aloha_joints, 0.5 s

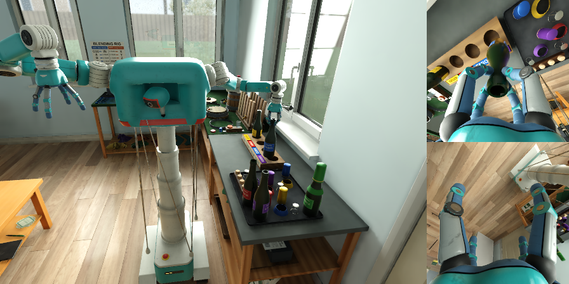R joints 82 81 -52 116 -68 105 148, 366 -316 548, 0 0 -100, 0 100 0, 126, tips 0 -73 123, 72 0 123, 0 72 123, -72 0 123. L joints -61 33 63 118 -110 99 -23, -43 625 297, -1 -1 -100, 97 26 -1, 23, tips 0 18 122, 19 0 123, 0 -18 122, -18 0 123. Torso joints 584. Base. Camera 1176 82 793, -89 14 -44, 14 99 2
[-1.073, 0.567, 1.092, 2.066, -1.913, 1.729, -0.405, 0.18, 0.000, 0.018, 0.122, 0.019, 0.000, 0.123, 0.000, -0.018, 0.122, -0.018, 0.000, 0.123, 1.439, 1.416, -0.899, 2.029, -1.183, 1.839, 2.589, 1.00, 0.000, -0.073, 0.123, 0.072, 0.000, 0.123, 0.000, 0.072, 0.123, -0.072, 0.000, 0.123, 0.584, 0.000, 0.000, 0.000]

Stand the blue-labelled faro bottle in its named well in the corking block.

[-1.111, 0.476, 1.222, 1.901, -1.914, 1.746, -1.060, 0.07, 0.000, -0.006, 0.107, -0.015, 0.000, 0.098, 0.000, 0.016, 0.098, 0.016, 0.000, 0.098, 1.439, 1.417, -0.899, 2.028, -1.183, 1.839, 2.587, 1.00, 0.000, -0.073, 0.123, 0.072, 0.000, 0.123, 0.000, 0.072, 0.123, -0.072, 0.000, 0.123, 0.583, 0.000, 0.000, 0.000]
